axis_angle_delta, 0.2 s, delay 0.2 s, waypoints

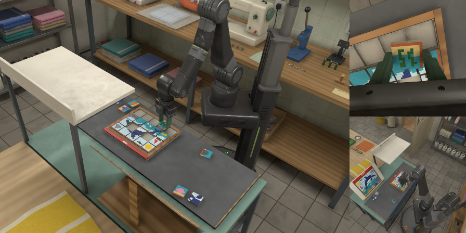R 367 241 74, 0 0 -100, -62 78 0, 47. Base. Camera 359 1421 1081, -2 -77 -63, -100 -2 6

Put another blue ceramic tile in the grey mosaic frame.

position: -3.1 1.1 -1.4; rotation: 0.01 0.05 1.00 12.8; gripper: 3.7
base: 0.0 0.0 0.0
